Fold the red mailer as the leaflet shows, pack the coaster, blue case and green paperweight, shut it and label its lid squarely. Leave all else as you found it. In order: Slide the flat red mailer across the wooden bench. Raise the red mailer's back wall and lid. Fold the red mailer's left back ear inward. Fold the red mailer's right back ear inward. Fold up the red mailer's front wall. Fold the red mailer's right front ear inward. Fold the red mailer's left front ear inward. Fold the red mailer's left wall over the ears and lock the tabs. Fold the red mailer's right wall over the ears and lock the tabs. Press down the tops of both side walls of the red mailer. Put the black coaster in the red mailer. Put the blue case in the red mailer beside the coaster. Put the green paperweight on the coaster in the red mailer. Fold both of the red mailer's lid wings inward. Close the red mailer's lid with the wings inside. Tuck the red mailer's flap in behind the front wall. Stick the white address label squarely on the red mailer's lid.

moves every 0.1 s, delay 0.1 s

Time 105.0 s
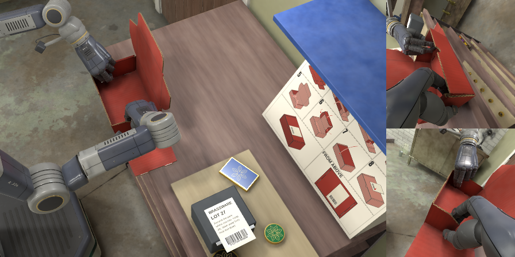C557 R459765429478596514462478590000t516540624i524554626m506553625r490542556l478542551e417733367 L436765476531592525451493587003t511467624i522450624m508449624r490456556l478458551e337734484

R498507498503501495500t497508497r500501500
R497507498505502491500 Lt501468486m497512493
R496508498506503490500
R497508498505503491500
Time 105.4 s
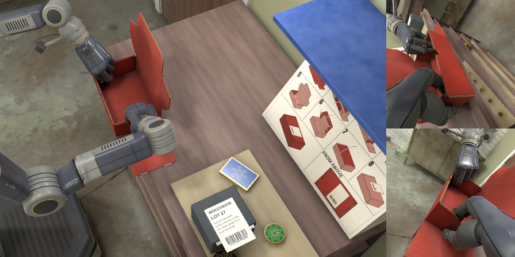C557 R459767429486597521462476589000t515541624i524554626m506554625r490543556l478542551e411737365 L436765476531592525451493587003t511467624i522450624m508448624r490456556l478458551e337734484

R498507498503502495500
Rt498506498m500496498
hold
hold
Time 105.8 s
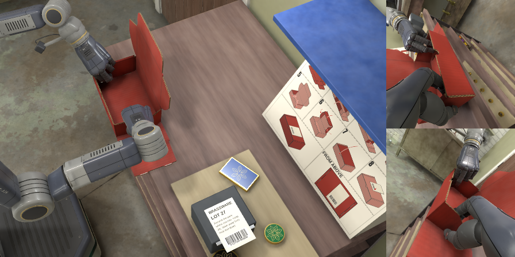C557 R459767429493597525463474589000t515541623i524555626m506555625r490543556l478542551e408738364 L436765476531592525451493587003t511467624i522450624m508449624r490456556l478458551e337734484

R499505499t499503499i499495498m499497499
R499504499t500501500i500499500m500499500
Rt500499500i500501500m500501500
R499501499
R499489498t500497500i499501499m500501499
R500475497t500496500i499502499m500502499
R501466494t500488501i501512499m500510500r500499502l500499501
